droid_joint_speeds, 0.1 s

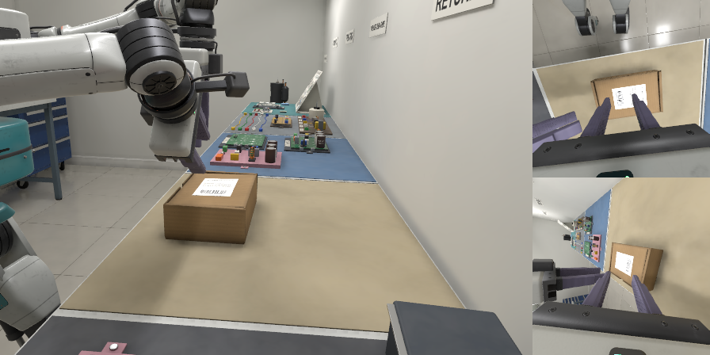R joints 84 32 -77 71 -50 69 26, 549 -10 180, -8 82 -57, 6 -57 -82, 50. L joints 111 22 -100 79 -71 93 62, 508 104 179, 0 2 -100, -9 100 2, 50. Torso joints 293. Base. Camera 762 -622 332, -15 94 -29, 98 17 4

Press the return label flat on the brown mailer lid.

done
